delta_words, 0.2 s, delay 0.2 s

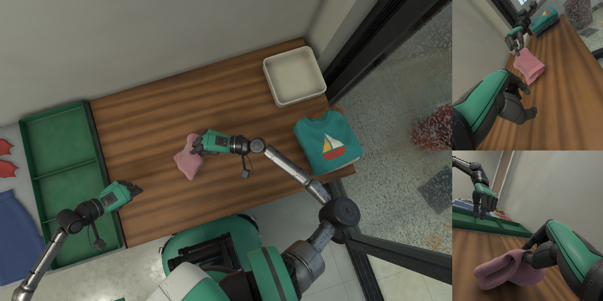R -106 1034 167, -69 72 -13, -72 -64 26, 0, tips 9 35 125, 18 53 126, 6 45 63, -10 43 56, -22 42 51. L -307 1044 20, 21 97 14, -78 25 -58, 17, tips 15 -24 124, 15 -70 125, 6 -43 74, -10 -40 66, -21 -39 60. Base. Camera 1164, 0 99 17, 100 0 0

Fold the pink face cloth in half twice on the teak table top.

R right 33 down 6 away 15 ccw 1 tipright 1t507514497i501487495m500500500r500499501l501499501 L right 0 close 1t500501500i500501500m500500500l500500500 B500500500
